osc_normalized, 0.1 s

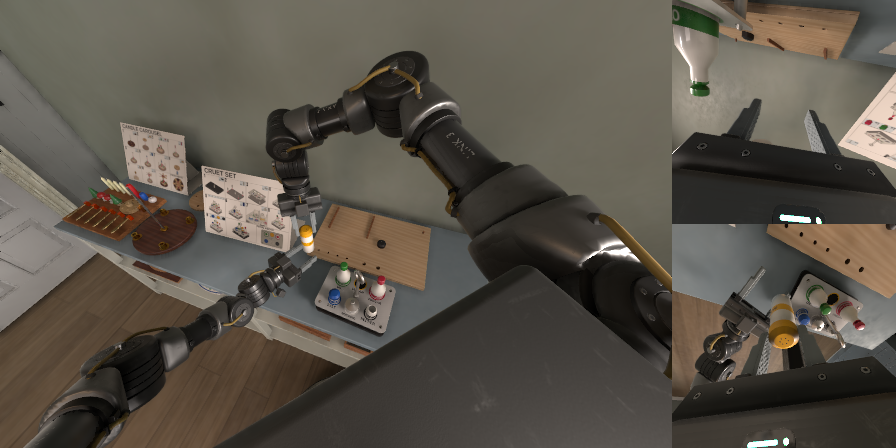R 536 -142 295, -22 3 -97, -19 -98 1, 38. L 555 -137 144, 35 -92 -14, 93 36 0, 62. Base. Camera 120 -34 817, 58 -29 -76, -45 -89 0

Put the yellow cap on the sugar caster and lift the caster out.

[0.025, 0.029, -0.047, 0.012, 0.001, 0.075, 0.98, 0.000, 0.000, 0.000, 0.000, 0.000, 0.000, -0.12, 0.000, 0.000, 0.000]
